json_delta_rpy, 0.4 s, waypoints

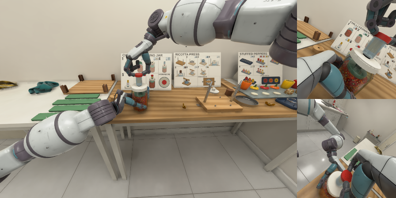R 744 199 206, 0 1 -100, -56 83 0, 19, tips 24 31 133, 25 85 135, 9 56 78. L 737 201 46, 61 -64 -47, -72 -69 0, 89, tips 22 0 155, 30 -109 155, 6 -110 155. Camera 267 22 380, 82 21 -53, 25 -97 0

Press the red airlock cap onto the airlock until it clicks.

{"right": {"position": {"x": -0.1, "y": -0.1, "z": 0.5}, "rotation": {"roll": -0.5, "pitch": -0.1, "yaw": 0.0}, "grip": 0.22, "thumb": {"thumb_x": 0.0, "thumb_y": -6.8, "thumb_z": 1.0}, "index": {"index_x": -0.6, "index_y": 6.0, "index_z": 0.4}, "middle": {"middle_x": 0.0, "middle_y": -0.4, "middle_z": 2.4}}, "left": {"position": {"x": 0.3, "y": -0.3, "z": 0.4}, "rotation": {"roll": -0.2, "pitch": 0.4, "yaw": 0.0}, "grip": 0.84, "thumb": {"thumb_x": 0.1, "thumb_y": 6.6, "thumb_z": -1.0}, "index": {"index_x": 0.2, "index_y": -8.7, "index_z": -0.1}, "middle": {"middle_x": -0.1, "middle_y": -7.8, "middle_z": -0.1}}}
